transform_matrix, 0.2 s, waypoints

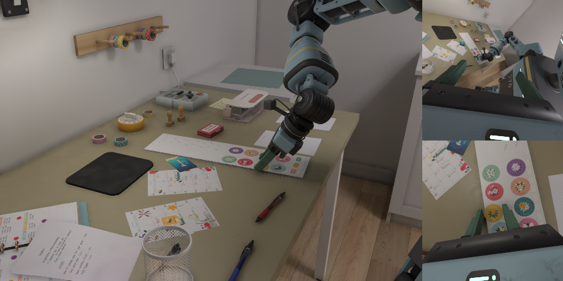R 308 -400 20, 44 -36 -82, -61 -79 2, 42. L 386 93 581, -18 -87 -45, -91 -2 41, 110. Camera 718 470 527, -27 -87 -42, -95 30 0
right matrix: 0.659 -0.609 0.441 0.308 -0.494 -0.793 -0.356 -0.400 0.567 0.017 -0.824 0.020; gripper: 0.042
left matrix: 0.361 -0.914 -0.184 0.386 -0.489 -0.018 -0.872 0.093 0.794 0.405 -0.454 0.581; gripper: 0.110

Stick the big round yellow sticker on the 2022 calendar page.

right matrix: 0.631 -0.607 0.482 0.309 -0.544 -0.790 -0.283 -0.400 0.553 -0.084 -0.829 0.014; gripper: 0.037
left matrix: 0.362 -0.914 -0.184 0.387 -0.490 -0.018 -0.871 0.092 0.793 0.406 -0.455 0.581
